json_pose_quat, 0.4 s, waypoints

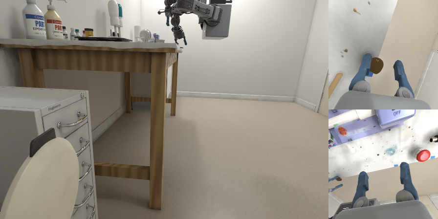R 380 -278 1012, 0 0 -100, 0 -100 0, 72. L 245 88 826, -27 -43 -86, -94 -9 33, 50. Base. Camera 224 1637 765, 8 -96 -28, -100 -9 3
{"right": {"position": [0.380, -0.278, 1.012], "rotation": [0.000, -1.000, 0.000, 0.000], "gripper": 0.072}, "left": {"position": [0.245, 0.088, 0.826], "rotation": [0.261, 0.737, -0.623, 0.040], "gripper": 0.050}, "base": [0.000, 0.000, 0.000]}

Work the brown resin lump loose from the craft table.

{"left": {"position": [0.249, 0.087, 0.827], "rotation": [0.265, 0.736, -0.622, 0.038]}}
